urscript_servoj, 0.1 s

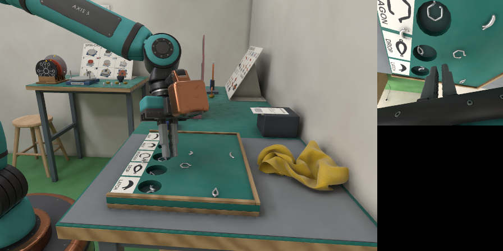R joints -17 -3 118 -31 60 72, 628 72 66, 27 -38 -88, 66 74 -12, 8. Camera 870 -389 303, -37 87 -32, 92 40 1
servoj([-0.2997, -0.0565, 2.0596, -0.5388, 1.0415, 1.2504])
rq_move(236)

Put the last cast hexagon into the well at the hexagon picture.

servoj([-0.2878, -0.0623, 2.0645, -0.4896, 0.9110, 1.1966])
rq_move(234)
